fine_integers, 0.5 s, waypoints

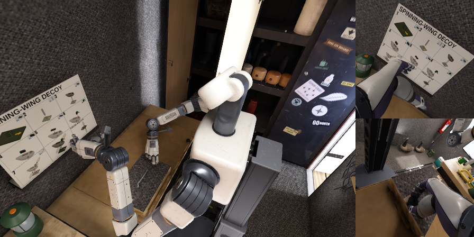R 399 -135 853, 0 0 -100, -50 87 0, 24, tips 15 27 124, 23 66 125, 6 66 125, -10 42 56, -22 42 51. L 559 135 1221, 60 -72 -36, -77 -64 -3, 96, tips 15 12 123, 21 -106 124, 4 -106 125, -13 -107 122, -28 -104 102. Base. Camera 16 535 1841, 27 -71 -65, -91 -41 7
39907,-13499,85253,-8088,30349,-6,2417,1532,2685,12401,2338,6562,12515,636,6642,12498,-1005,4213,5621,-2202,4211,5107,55909,13508,122121,20375,-9839,14214,9600,1501,1196,12309,2112,-10565,12424,398,-10618,12530,-1256,-10690,12154,-2815,-10437,10222,0,0,0

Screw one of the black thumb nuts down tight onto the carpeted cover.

39790,-13516,85246,3947,31153,-100,936,1634,3873,12137,2252,6184,12427,624,6076,12319,-1051,4160,5688,-2153,4169,5128,55929,13510,122121,20377,-9835,14211,9600,1500,1195,12310,2112,-10562,12425,398,-10616,12531,-1257,-10692,12153,-2815,-10435,10223,0,-5,0
